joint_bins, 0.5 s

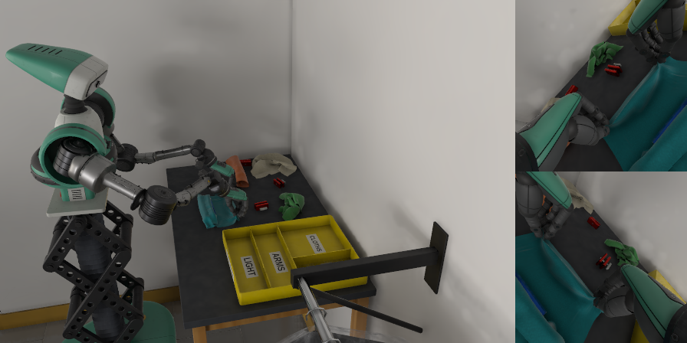R joints 64 31 -87 89 35 -50 52, 534 -23 36, 3 2 -100, 92 38 4, 0, tips 15 39 125, 20 51 126, 3 49 125, -12 47 121, -28 49 109. L joints 16 20 -19 100 19 -67 8, 520 160 33, 3 0 -100, -97 25 -3, 0, tips 16 -38 125, 22 -52 126, 5 -51 125, -13 -47 122, -27 -49 109. Torso joints 345. Base. Camera 329 -1633 1069, 16 87 -47, 98 -19 -3

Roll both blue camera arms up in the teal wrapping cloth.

122 145 133 163 102 121 148 0 128 128 128 128 128 128 128 128 128 128 128 128 128 128 128 111 134 134 156 124 133 134 1 128 128 128 128 128 128 128 128 128 128 128 128 128 128 128 128 128 128 128
